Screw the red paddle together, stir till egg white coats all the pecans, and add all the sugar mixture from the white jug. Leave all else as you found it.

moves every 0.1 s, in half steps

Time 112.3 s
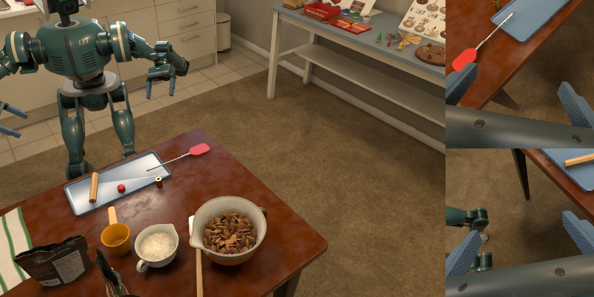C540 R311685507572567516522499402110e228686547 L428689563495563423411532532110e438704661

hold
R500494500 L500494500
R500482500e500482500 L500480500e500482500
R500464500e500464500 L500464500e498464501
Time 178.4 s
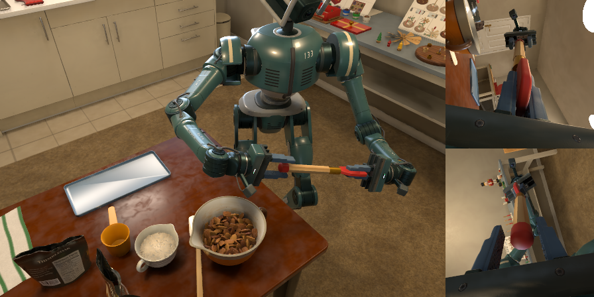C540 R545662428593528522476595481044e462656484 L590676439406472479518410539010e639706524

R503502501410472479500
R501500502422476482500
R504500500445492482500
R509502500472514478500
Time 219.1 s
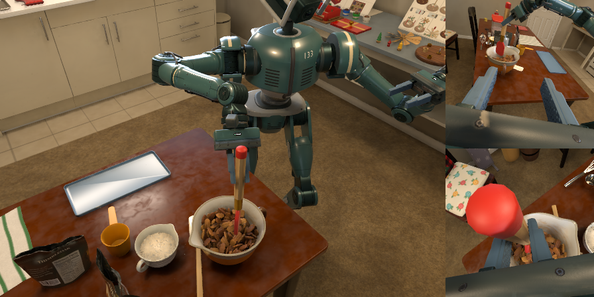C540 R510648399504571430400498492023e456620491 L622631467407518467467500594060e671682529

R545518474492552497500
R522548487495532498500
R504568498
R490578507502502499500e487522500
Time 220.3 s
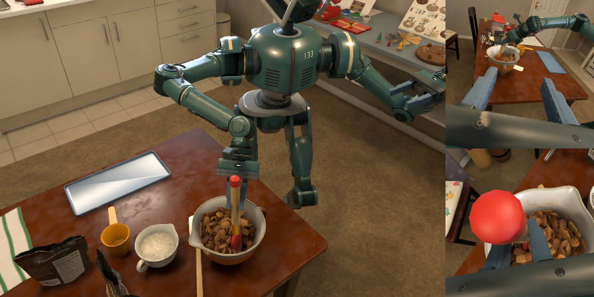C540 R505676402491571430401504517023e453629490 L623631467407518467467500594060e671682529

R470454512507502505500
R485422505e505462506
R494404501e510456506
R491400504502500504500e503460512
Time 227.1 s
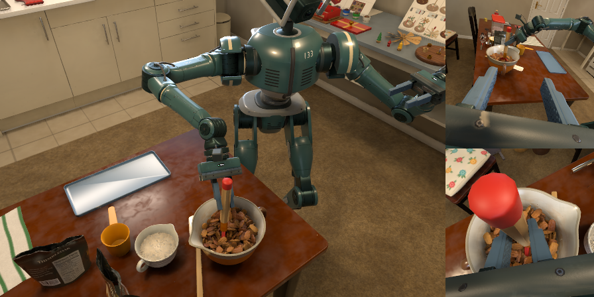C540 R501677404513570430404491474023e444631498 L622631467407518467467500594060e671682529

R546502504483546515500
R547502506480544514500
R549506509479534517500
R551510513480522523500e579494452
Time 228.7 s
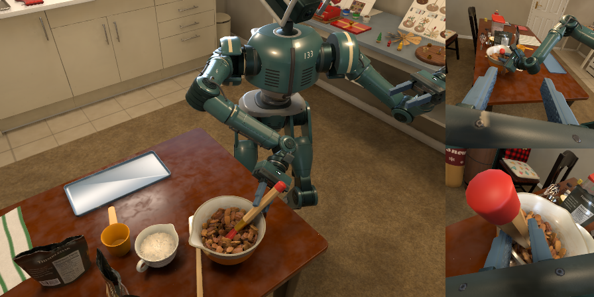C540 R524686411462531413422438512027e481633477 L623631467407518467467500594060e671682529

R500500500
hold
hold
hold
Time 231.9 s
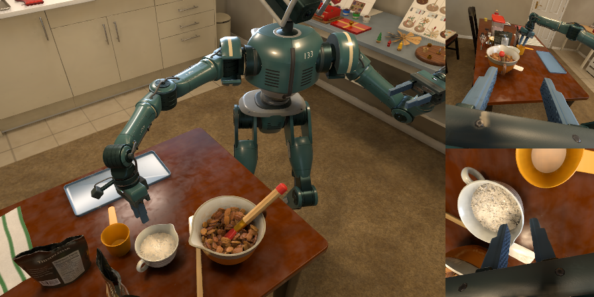C540 R438698410516597483432523570028e448643492 L622631467407518467467500594060e671682529

R502500499500500500500
hold
hold
hold
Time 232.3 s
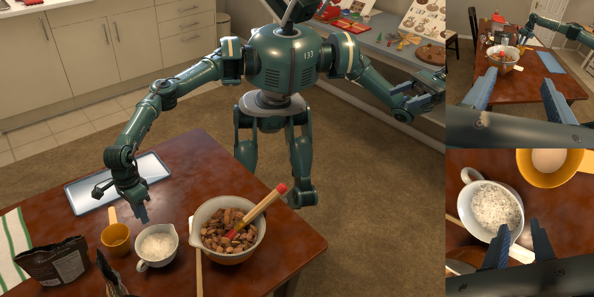C540 R438698410516597483432523570028e449643492 L622631467407518467467500594060e671682529

hold
hold
hold
hold
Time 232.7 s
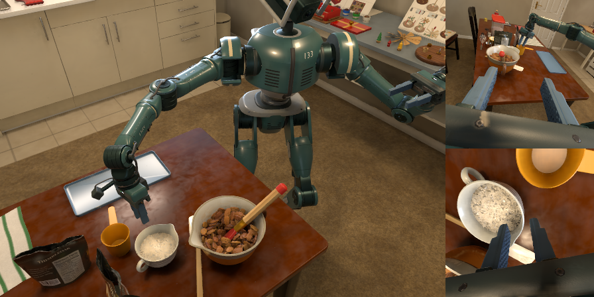C540 R438698410516597483432523570028e449643492 L622631467407518467467500594060e671682529

hold
hold
hold
hold
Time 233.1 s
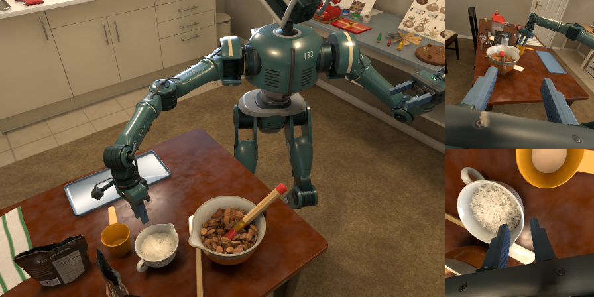C540 R438698410516597483432523570028e449643492 L622631467407518467467500594060e671682529

hold
hold
hold
hold
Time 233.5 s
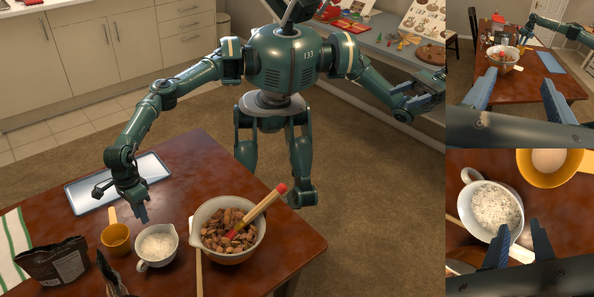C540 R438698410516597483432523570028e449643492 L622631467407518467467500594060e671682529

hold
hold
hold
hold
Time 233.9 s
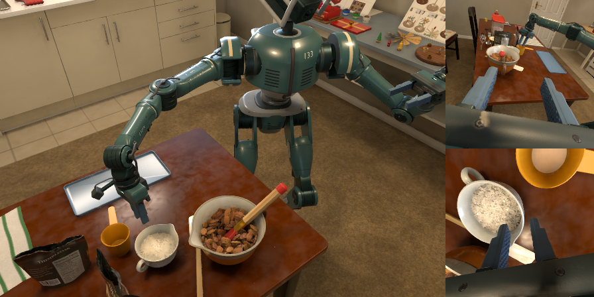C540 R438698410516597483432523570028e449643492 L622631467407518467467500594060e671682529

hold
hold
hold
hold
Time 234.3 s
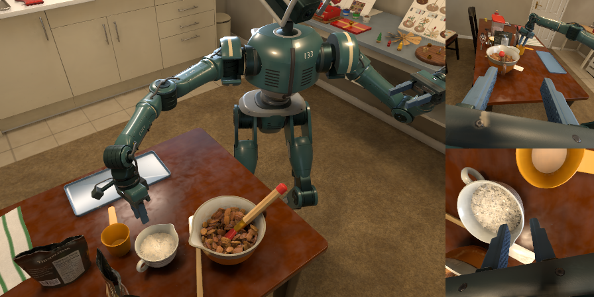C540 R438698410516597483432523570028e449643492 L622631467407518467467500594060e671682529

hold
hold
hold
hold
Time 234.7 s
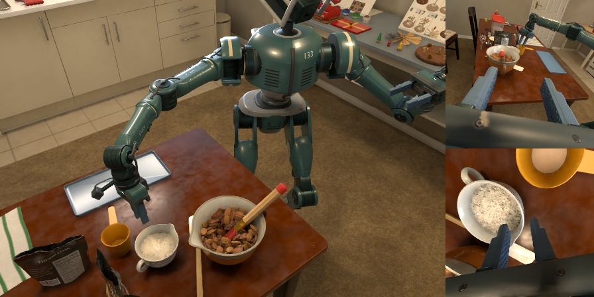C540 R438698410516597483432523570028e449643492 L622631467407518467467500594060e671682529

hold
hold
hold
hold
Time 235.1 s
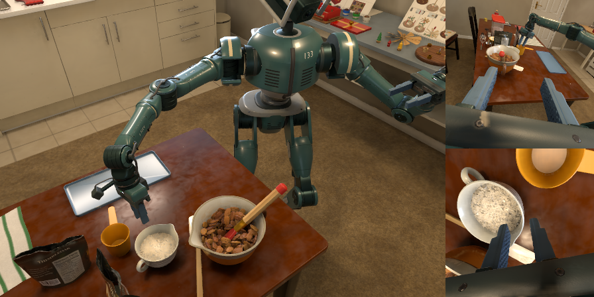C540 R438698410516597483432523570028e449643492 L622631467407518467467500594060e671682529

hold
hold
hold
hold
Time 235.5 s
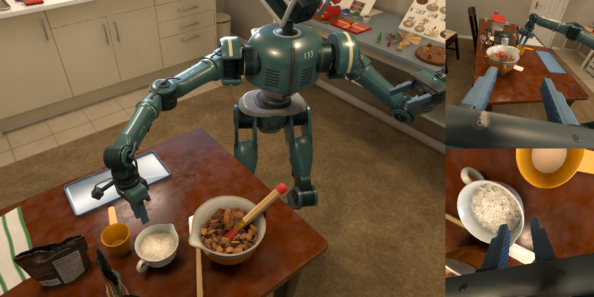C540 R438698410516597483432523570028e449643492 L622631467407518467467500594060e671682529

hold
hold
hold
R501526497
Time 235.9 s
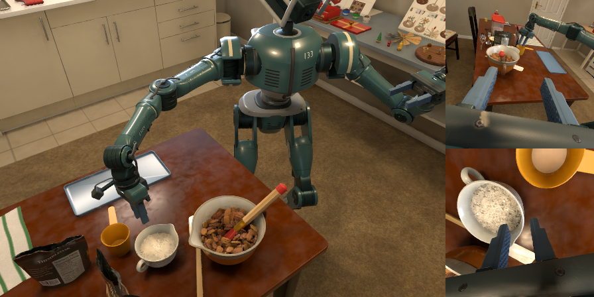C540 R438698410516597483432523570028e449643492 L622631467407518467467500594060e671682529

R501552493
R504566489
R505562491
R505548493
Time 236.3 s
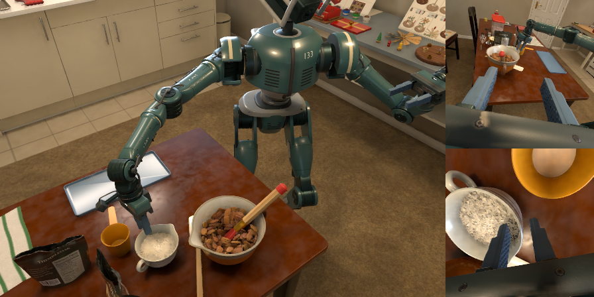C540 R439710408516597484432523570028e453649489 L623631467407518467467500594060e671682529

R504530494500500500472
R503514496
hold
hold
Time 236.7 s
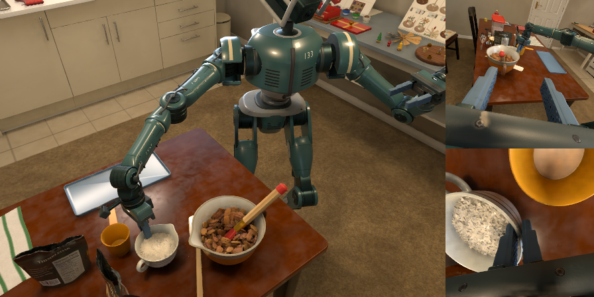C540 R440714408517597483432524570005e456652487 L623631467407518467467500594060e671682529

hold
hold
R498496501
R497478499
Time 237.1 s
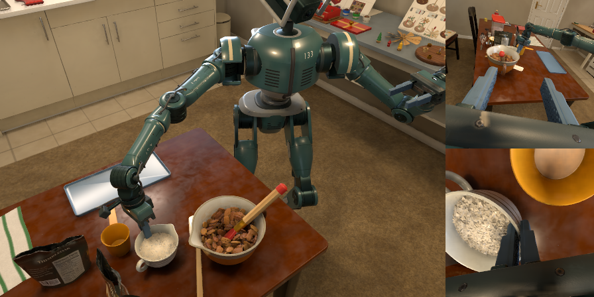C540 R440714408517597483432523569005e456652487 L623631467407518467467500594060e671682529

R497452499
R503422496496498500500
R501404497491496500500
R503398496487492502500
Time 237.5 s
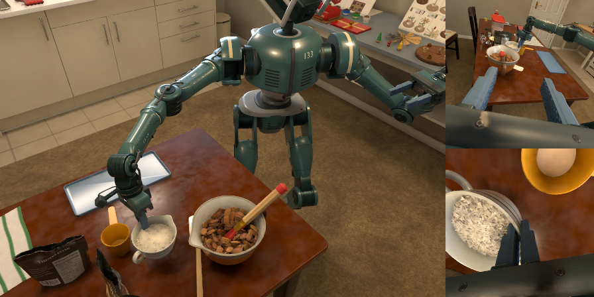C540 R440701408515597483431523568005e452645490 L622631466407518467467500594060e671682529

R508402494486488503500
R522416489482484504500
R536432482478482504500
R554448474473478504500e478478519
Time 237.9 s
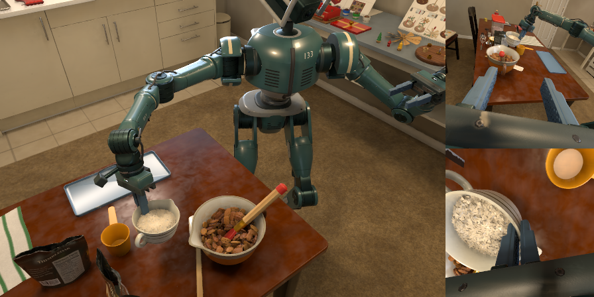C540 R444683406513595472423527557005e446637495 L622631466407518467467500594060e671682529

R570460466470474506500
R581472461468470507500
R583478460465470506500
R579482461466472503500
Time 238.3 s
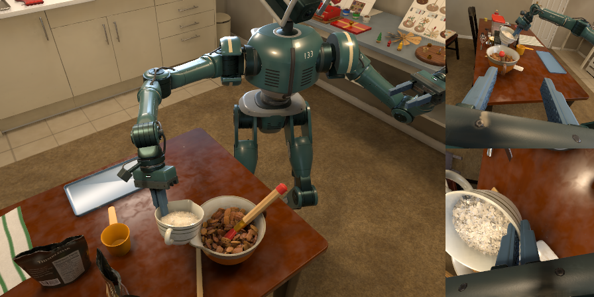C540 R460677397515588454411532533005e444636497 L622631466407518467467500594060e671682529

R576484465466474503500
R574490464465476501500
R575492461462478499500
R570496461461480497500
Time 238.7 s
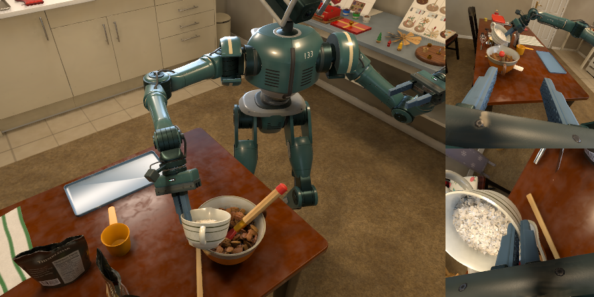C540 R476675389523574437407535507005e444639497 L622631466407518467467500594060e671682529

R565498464462482496500
R558500469465484497500
R549498474467486496500
R537496484469488495500
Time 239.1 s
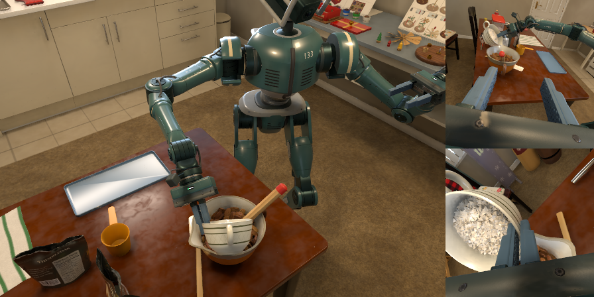C540 R489676382533556424407535486005e445644495 L622631466407518467467500594060e671682529

R523494493469490495500
R512494501471492494500
R504492505472494493500
R499490507474496493500
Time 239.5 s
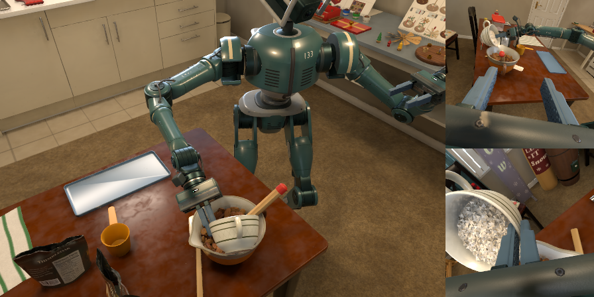C540 R492675382539538416410533473005e443648498 L622631466407518467467500594060e671682529

R498488510473498491500
R499488512473500491500e485530520
R503488512474500493500
R503486512474498493500
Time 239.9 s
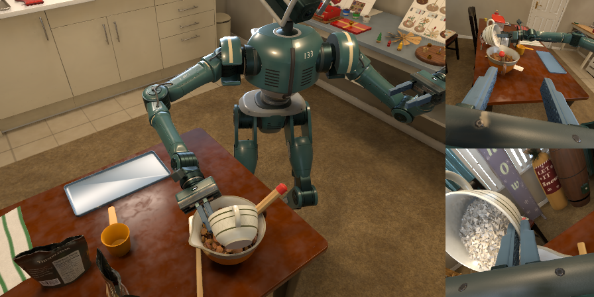C540 R493674384541520411411532466005e440655502 L622631466407518467467500594060e671682529

R499488512472500493500
R496484511471500492500
R495486512473500491500
R496480511471500492500
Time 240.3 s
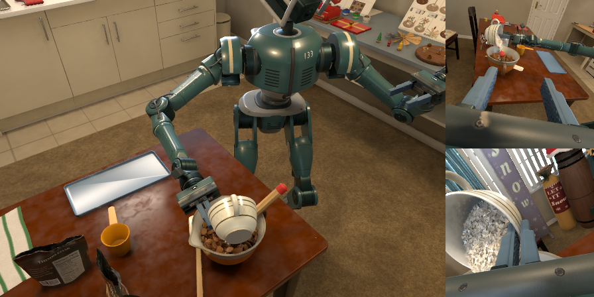C540 R492672386542501409413529460005e441670507 L622631466407518467467500594060e671682529

R499484512472500493500
R497482512474500493500
R497480512474502493500
R497480512474502493500
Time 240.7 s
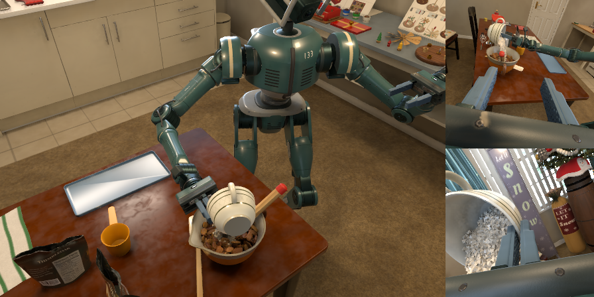C540 R491669389541482411414524455005e444680510 L622631466407518467467500594060e671682529

R497482512472500493500
R497482512472500493500
R500484513474500493500
R498482514474500493500
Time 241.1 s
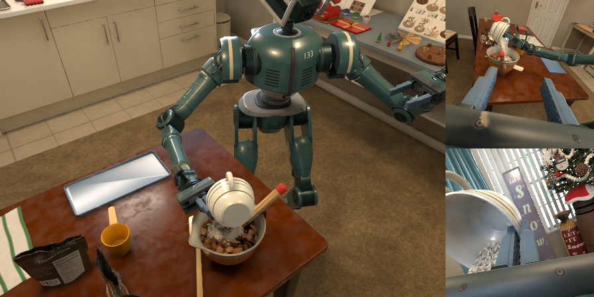C540 R491666392540463416415518451005e448685511 L622631466407518467467500594060e671682529

R497484512475500494500
R498488510479500494500
R500492509485500496500
R500494504
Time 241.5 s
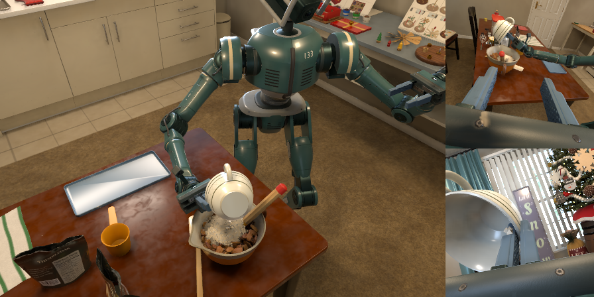C540 R490664394539449423415513449004e450688510 L622631466407518467467500594060e671682529

hold
hold
hold
hold
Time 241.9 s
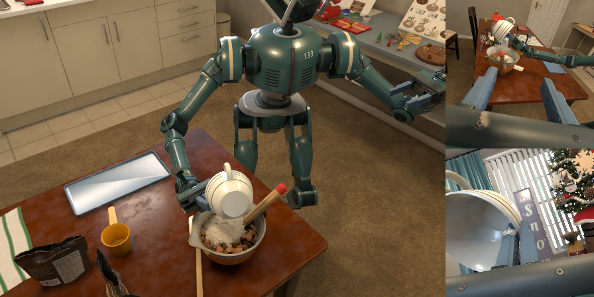C540 R490663395539449423415513449004e450688510 L622631466407518467467500594060e671682529

hold
hold
R500496500
hold
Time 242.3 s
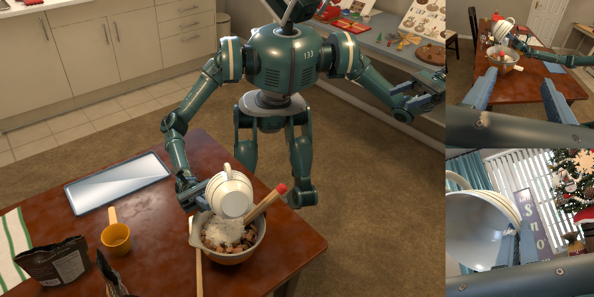C540 R490663395539449423415513449004e450688510 L622631466407518467467500594060e671682529

hold
hold
hold
hold
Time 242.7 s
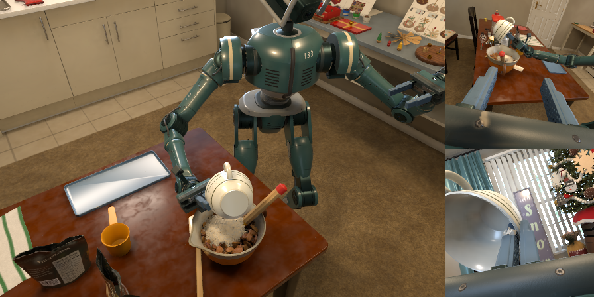C540 R490663395539449423415513449004e450688510 L622631467407518467467500594060e671682529

hold
R492500497516504501500
R482502495534508501500
R474502497548508503500
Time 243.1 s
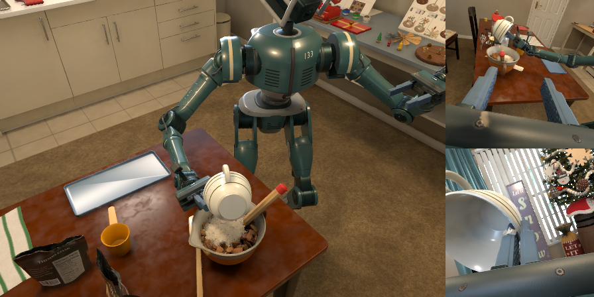C540 R488663394536459416413518454004e448687513 L622631466407518467467500594060e671682529

R471506496557510503500
R470506497563510505500e486492511
R469510500566510503500e485476496
R460510504565514502500e480456483
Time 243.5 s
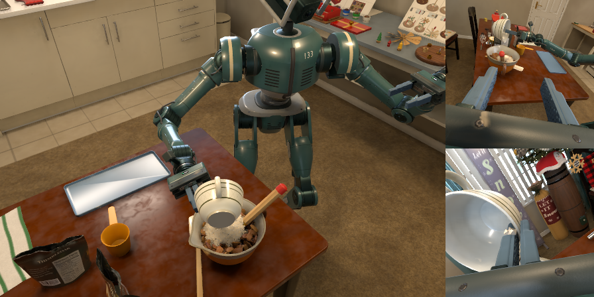C540 R482665393530504405409532472004e443684515 L622631466407518467467500594060e671682529

R455512508565516502500e485450474
R450516511564516498500e491450469
R449518514560516495500
R446518517555516493500
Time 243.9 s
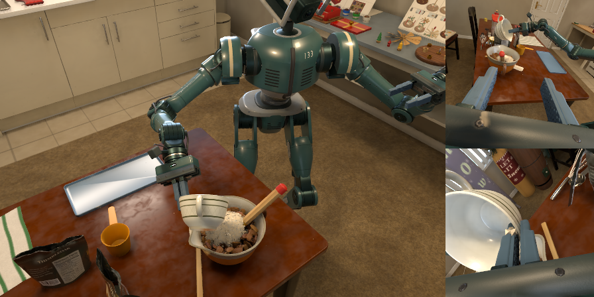C540 R471669395520548415408539501004e441673508 L622631466407518467467500594060e671682529

R443520519552518492500
R435524523551520491500
R428526526552522488500
R425528528553524485500
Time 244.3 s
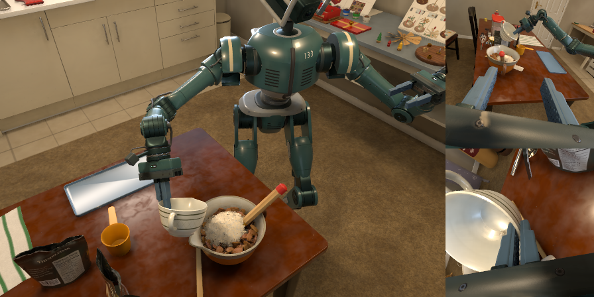C540 R457674400513577438413539530004e443664502 L622631467407518467467500594060e671682529

R425530530553526485500
R435538527548524488500
R447546524541520489500
R462556518533516490500
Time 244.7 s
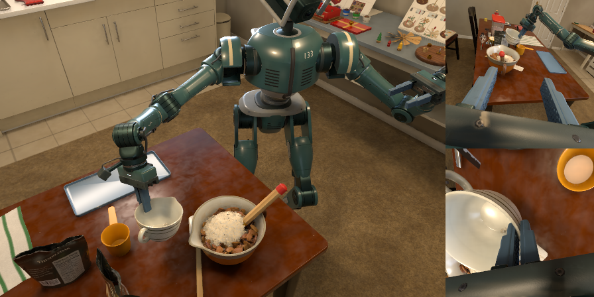C540 R443683406514594468423530557004e449656493 L622631467407518467467500594060e671682529

R473566513523514493500
R486580507515512495500
R495586503509510496500
R498578501507506496500
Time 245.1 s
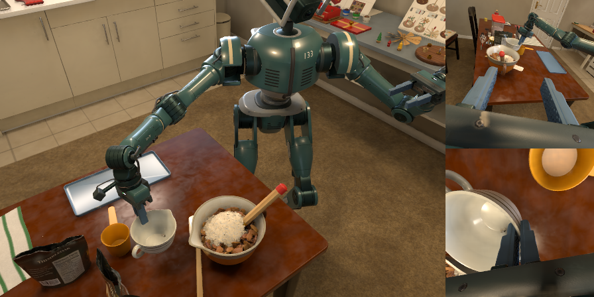C540 R440700407516597481430525567004e454656489 L622631467407518467467500594060e671682529

R498564501505504497500
R500548500
R500540500499502498500
R500528500
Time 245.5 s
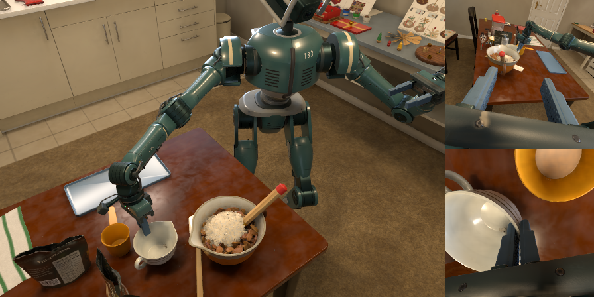C540 R440712408517597483432524570004e458658487 L622631467407518467467500594060e671682529

R500516500
R500506500
R500502500501500502524
R500500500
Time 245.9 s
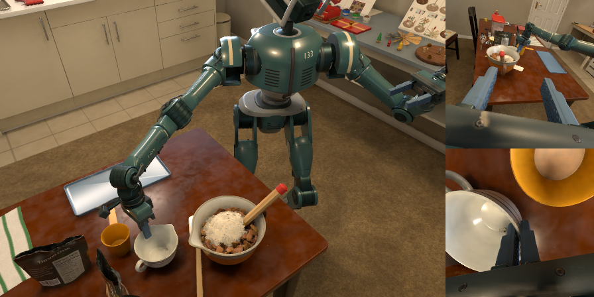C540 R440714408516597483432523570006e459658487 L622631467407518467467500594060e671682529

hold
hold
hold
hold
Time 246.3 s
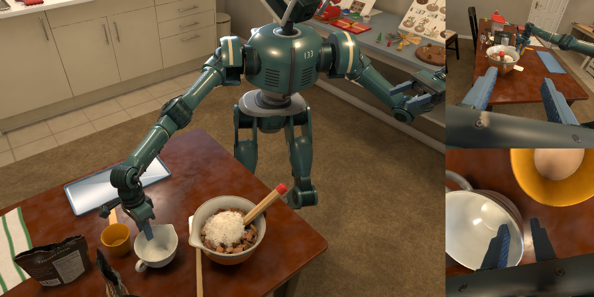C540 R440714408516597483432523570028e459658487 L622631467407518467467500594060e671682529

R498496501
R495478504
R493454508500500500540
R493434517498500501540
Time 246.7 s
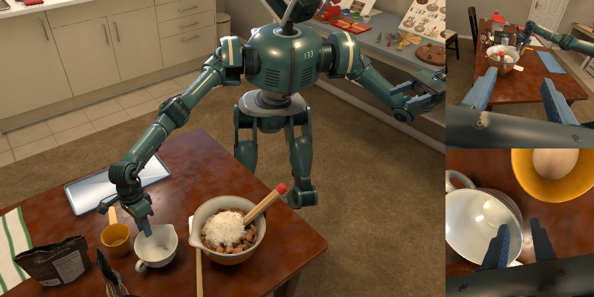C540 R439710409516597483432523570032e456658488 L622631467407518467467500594060e671682529

R497424526497498504538
R506430539496496506500
R517440548495494507500e450524553
R523442556494492510500
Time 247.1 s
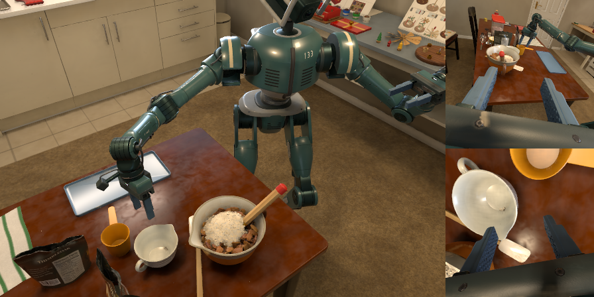C540 R440695416512597480429522567068e444661499 L622631467407518467467500594060e671682529

R530436566491492513500
R533434573489492514500
R533434573491490513500
R532434571491490513500
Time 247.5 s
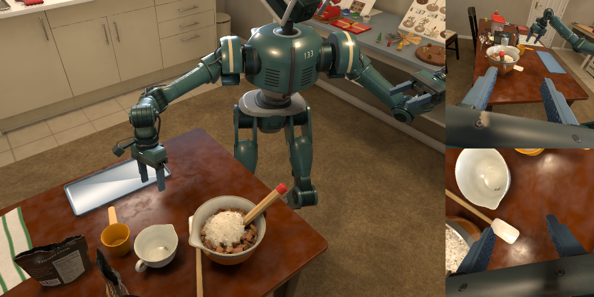C540 R446680431503596473423519561070e434661513 L622631467407518467467500594060e671682529

R532432571492492515500e465464551
R529440564491492513500e469458546
R523452551494494510500
R515472531497496504500
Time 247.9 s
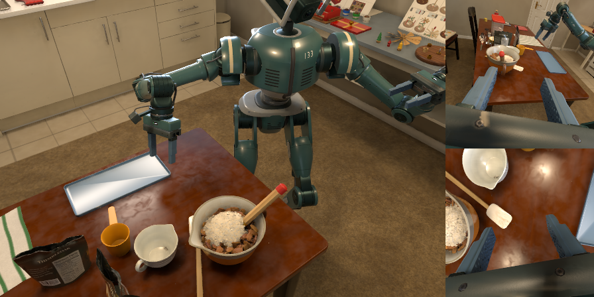C540 R452668445494594467419515556070e427654522 L623631467407518467467500594060e671682529

R505488511498498501500
hold
hold
hold
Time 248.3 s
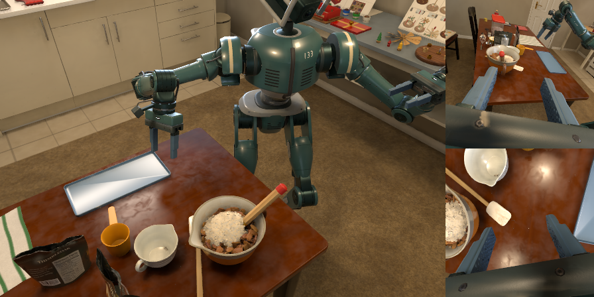C540 R452666447494594466418515555070e427653523 L622631467407518467467500594060e671682529

hold
hold
hold
hold
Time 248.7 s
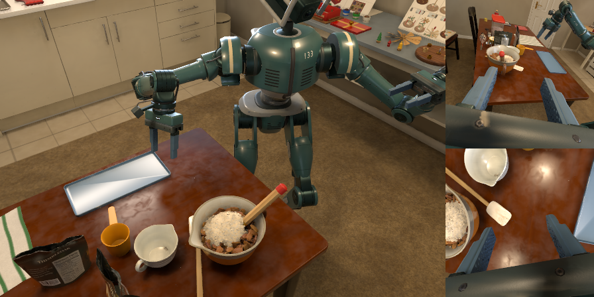C540 R452666447494594466418515555070e427653523 L622631467407518467467500594060e671682529

hold
hold
hold
hold
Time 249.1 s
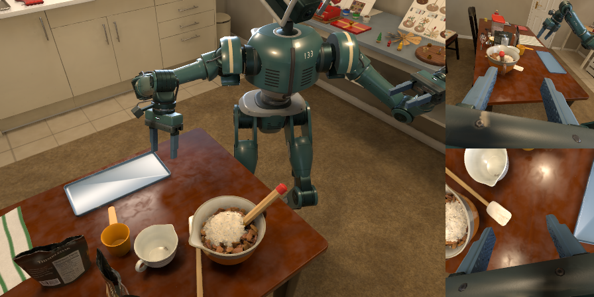C540 R452666447494594466418515555070e427653523 L622631467407518467467500594060e671682529

hold
hold
hold
hold
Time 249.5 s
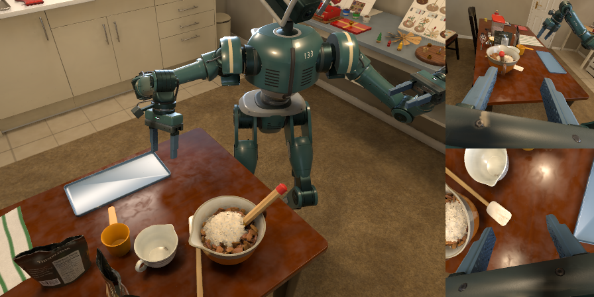C540 R452666447494594466418515555070e427653523 L622631467407518467467500594060e671682529

hold
hold
hold
